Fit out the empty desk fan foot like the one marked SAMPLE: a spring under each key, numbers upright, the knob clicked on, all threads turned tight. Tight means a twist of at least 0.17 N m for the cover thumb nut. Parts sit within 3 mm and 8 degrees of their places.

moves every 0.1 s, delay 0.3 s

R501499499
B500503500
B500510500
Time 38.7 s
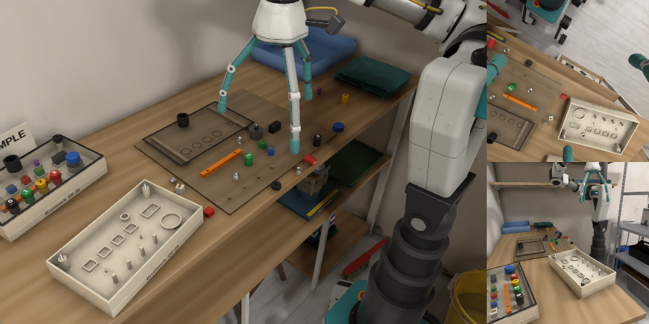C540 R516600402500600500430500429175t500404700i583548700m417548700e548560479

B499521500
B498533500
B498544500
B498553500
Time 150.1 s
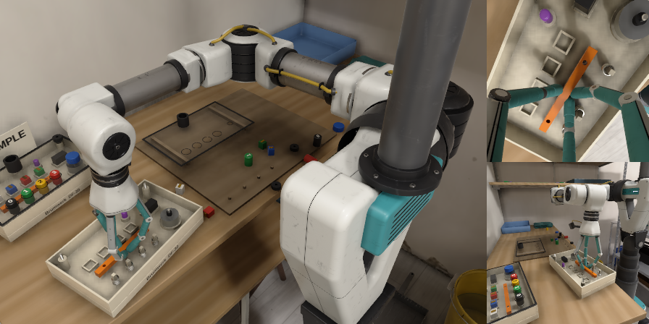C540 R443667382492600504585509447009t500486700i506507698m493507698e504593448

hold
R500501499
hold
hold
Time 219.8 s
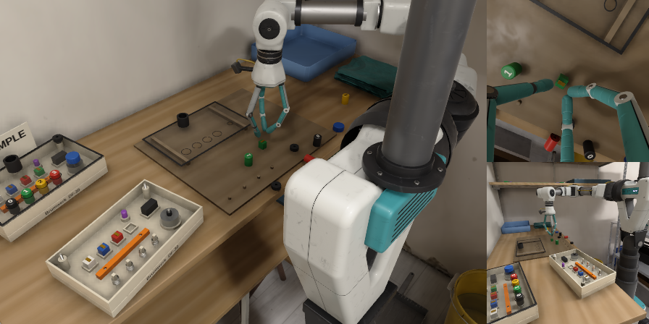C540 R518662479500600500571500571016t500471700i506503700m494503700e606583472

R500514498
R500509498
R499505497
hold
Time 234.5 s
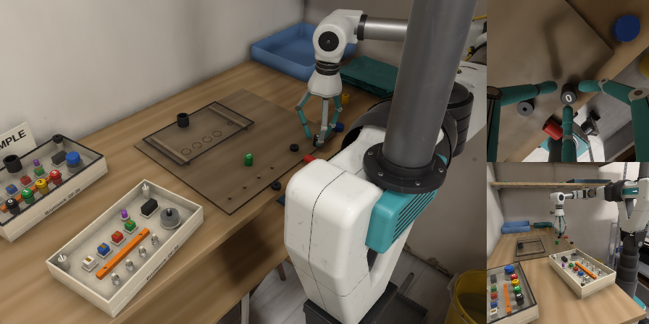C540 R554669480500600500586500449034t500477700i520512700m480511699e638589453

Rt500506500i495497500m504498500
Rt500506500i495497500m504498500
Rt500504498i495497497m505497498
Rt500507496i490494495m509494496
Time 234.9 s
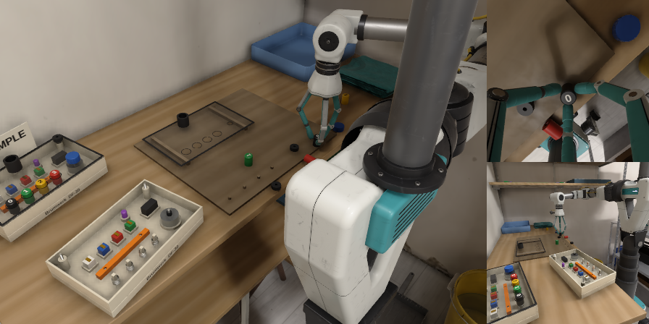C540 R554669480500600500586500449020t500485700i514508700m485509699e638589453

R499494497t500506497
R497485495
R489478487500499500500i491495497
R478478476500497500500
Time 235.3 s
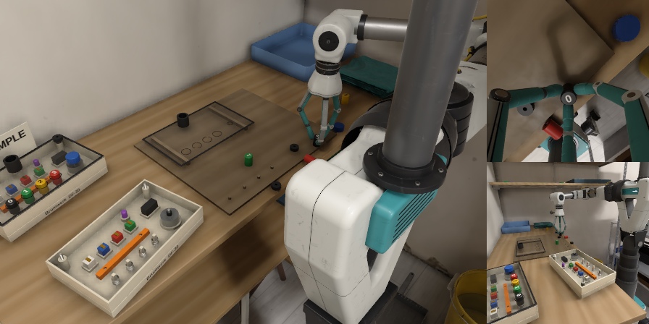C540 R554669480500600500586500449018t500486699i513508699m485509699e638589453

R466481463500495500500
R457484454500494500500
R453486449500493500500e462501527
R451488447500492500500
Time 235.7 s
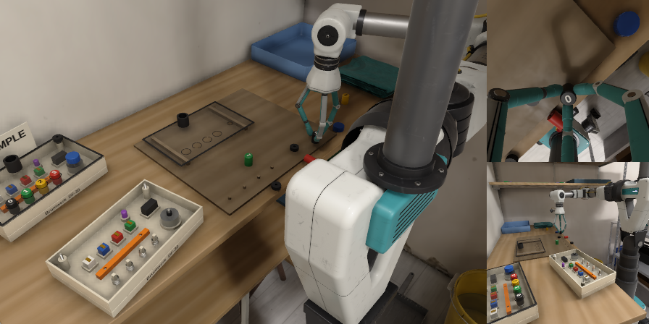C540 R550663476500600500587500451018t500486699i513508699m485508699e635589456

R451489446500492500500
R451491445500492500500
R451491445500492500500
R451492446500491500500e433499524
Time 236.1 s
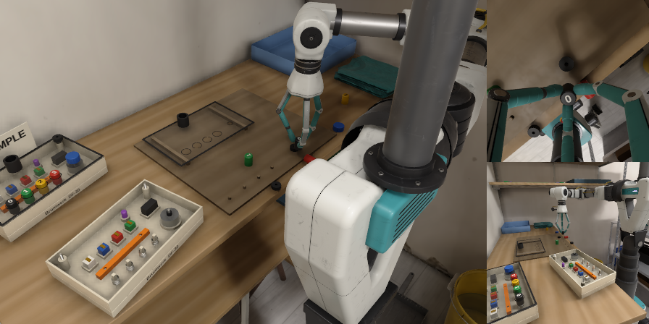C540 R535659461500600500591500458018t500486699i513508699m485508699e621589465

R450492446499491500500
R450493446499491500500
R450493445499491500500
R451493445500490500500
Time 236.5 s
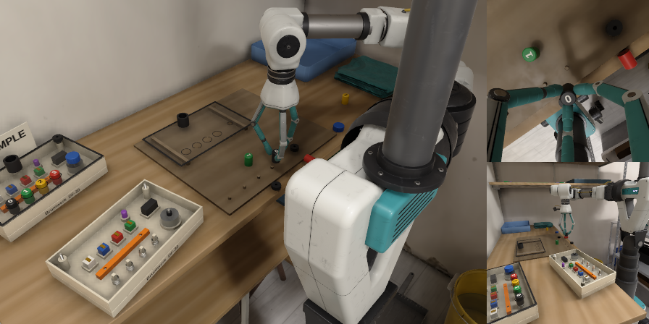C540 R519657445500600501594500466018t500486699i513508699m485508699e598590475

R451493445500490501500m509496497e419497498
R451494446500490501500e420496492
R451495446500490501500e423496488
R451495446500490500500e424497483
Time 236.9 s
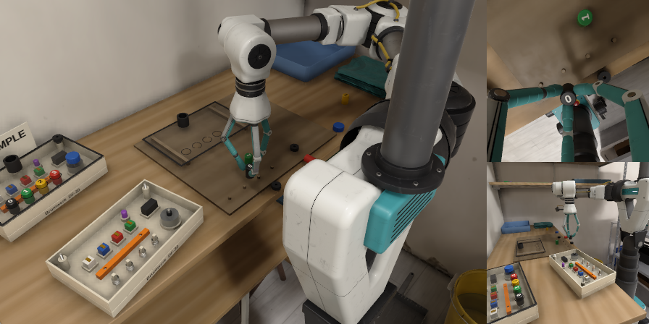C540 R502655428501600500597499476018t500486699i513508699m485508699e570589478

R451495446500491500500e425497477
R451495445500491500500e429497473
R451496445500491501500
R450497445499491501500
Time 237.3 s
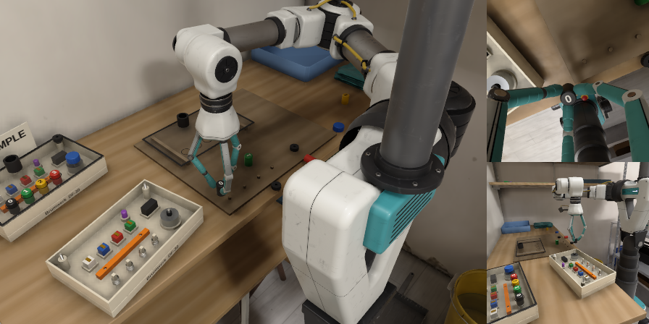C540 R486654411501600500599499487018t500486699i513508699m486509699e544588473

R450498446499491501500
R450498446499492501500
R451498446500492501500
R451499446500492501500
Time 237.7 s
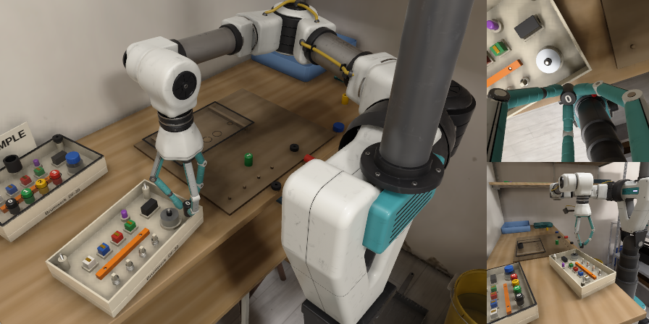C540 R470653395501600500600499497018t500486699i513508699m486509699e521587462

R454501448500493501500
R458503453500493501500
R466507461500494501500
R475511472500495501500
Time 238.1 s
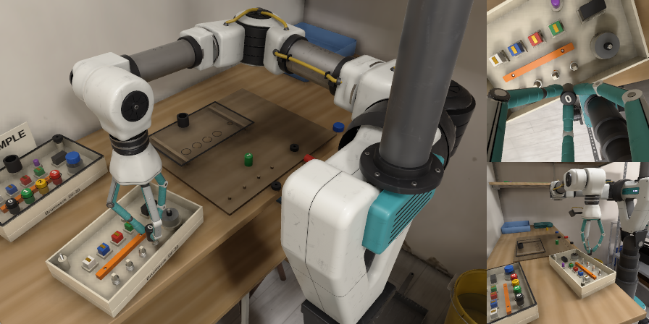C540 R453652378501600500600499506018t500486699i513508699m486509699e503586447

R485513483
hold
hold
hold
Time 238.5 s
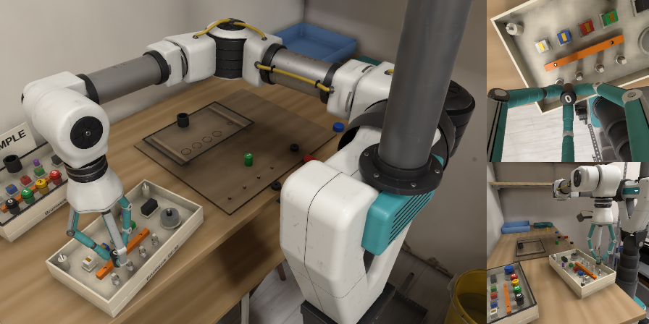C540 R442655367501600500599499512018t500486699i513508699m486509699e495587437

hold
hold
hold
R501500499
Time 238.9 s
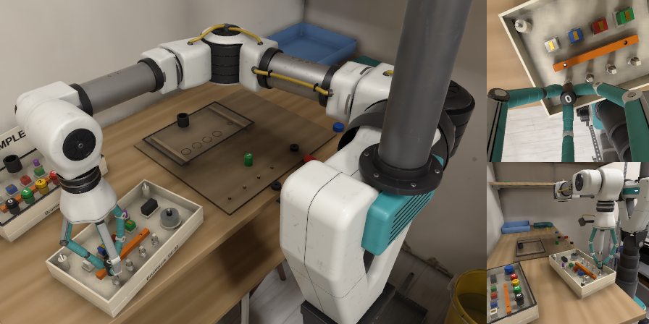C540 R441657366500600500599500513018t500486699i513508699m486509699e495588437

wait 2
R500500499499502500500
R499500500499504499500
R499502500
R499503500
R500505499
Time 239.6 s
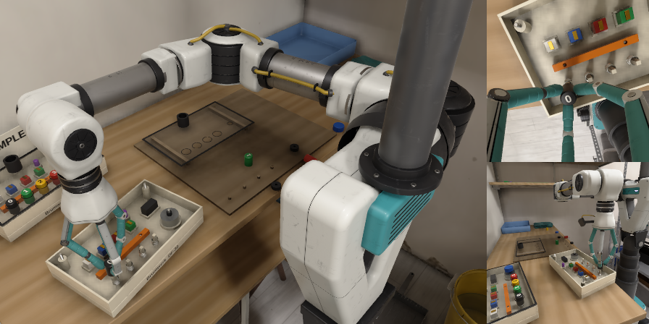C540 R441657366500600499599500511018t500486699i513508699m486509699e495589437

R500505498i491496497m509495496
R500506498
R500506498
R500506499
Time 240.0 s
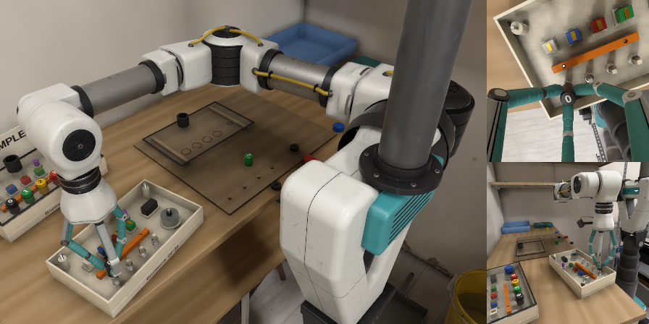C540 R441659366501600499600499509018t500486699i513508699m486509699e495589437

R501506499
R501506499
R501506499
hold
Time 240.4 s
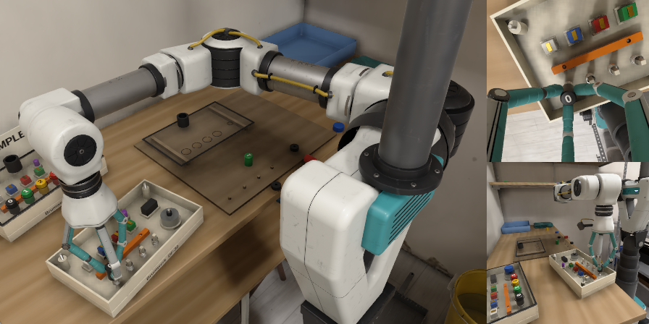C540 R441661366501600499600499510018t500486699i513508699m486509698e495591437

hold
hold
hold
Rt500503499i495498499m504498499
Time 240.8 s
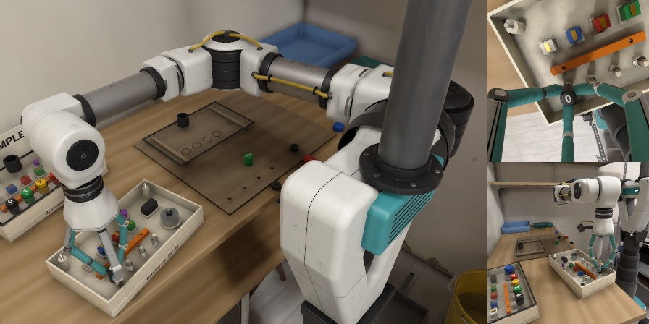C540 R441662366501600499600499510018t500486699i513508699m486508698e495591437

Rt500501500i500500501m500500501
Rt500499500i501500500m499500500
Rt500498500i501501500m499501500
Rt500498500i502501499m499501499
Rt500497500i503502500m498501500
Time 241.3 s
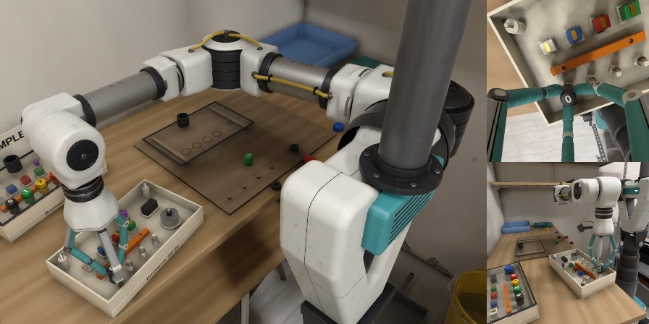C540 R441662366501600499600499510020t500485699i514508700m484509699e495591437

Rt500493500i506503500m495503500
Rm496502501
Rm498501501
hold
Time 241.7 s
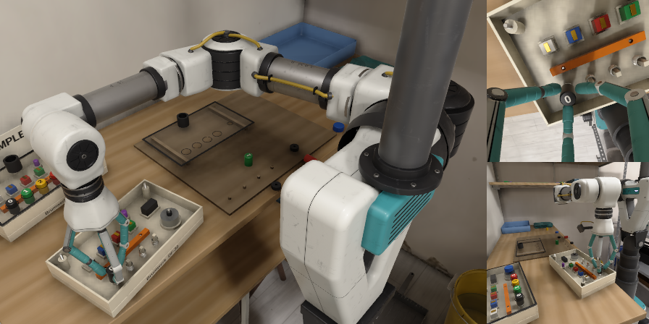C540 R441662366501600499600499510027t500481699i517510700m482511699e495591437

R500493499
R500483500
R506476508500498500500
R516476522500496500500
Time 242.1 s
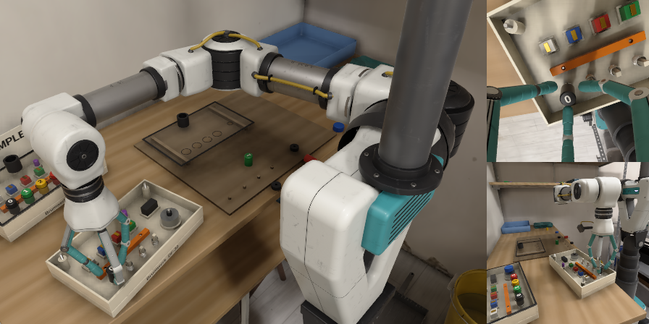C540 R441662366501600499600499510034t500477699i520512700m480512700e495591437

R526481537500493500500
R534486550500492500500
R539491556500491500500
R541494559500490500500
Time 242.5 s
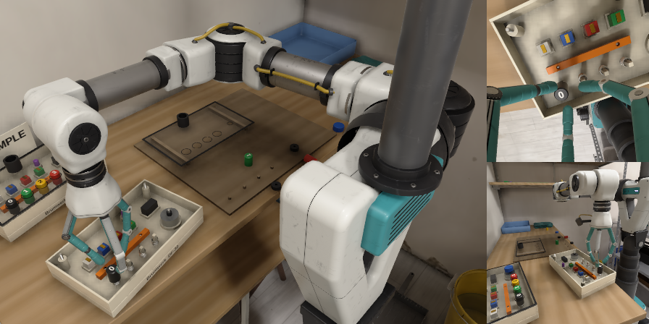C540 R445655371501600499599499513034t500477699i520512700m480512700e499588442

R542495559500489500500
R541496559500488500500
R541497559501488500500
R540498558501487499500
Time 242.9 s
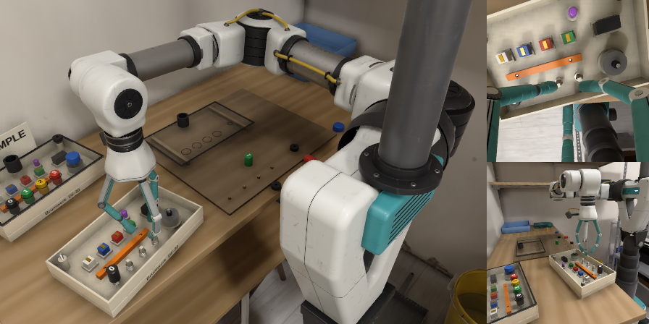C540 R458653390500600499597500523034t500477699i520512700m480512700e515587458

R541499558501487499500
R541500558500487499500
R541501559500487500500
R541501559501487500500
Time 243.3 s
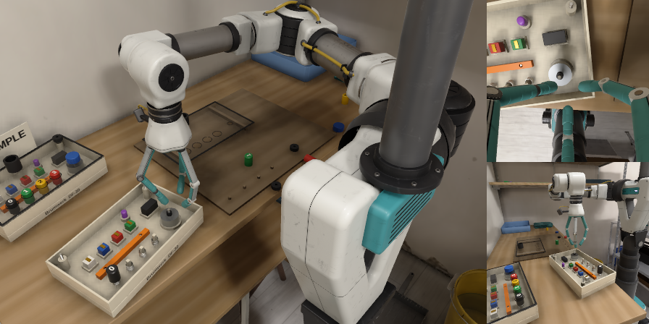C540 R471652409500600499593500537034t500477699i520512700m480512700e535588470

R540501559501488500500
R540502559501488500500
R540504558501488500500e571500506
R540505558501489500500
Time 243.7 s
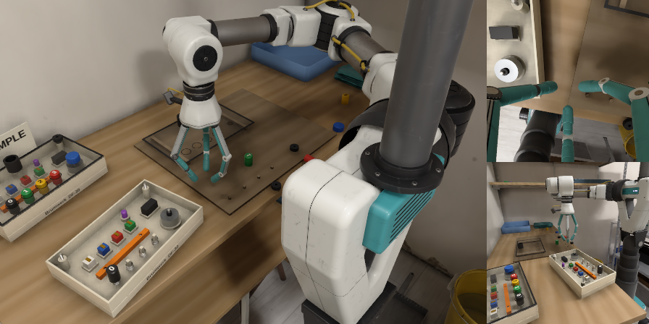C540 R484653428500600499587501550034t500477699i520512700m480512700e558589476

R538506555501489500500
R535507550501490499500
R528510541501491499500
R520514529501493500500
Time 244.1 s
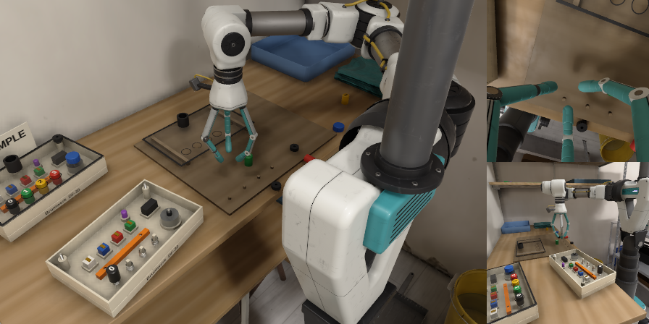C540 R497655447499600499580501560034t500477699i520512700m480512700e581590477

R512514518
R506509508500498500500
hold
hold
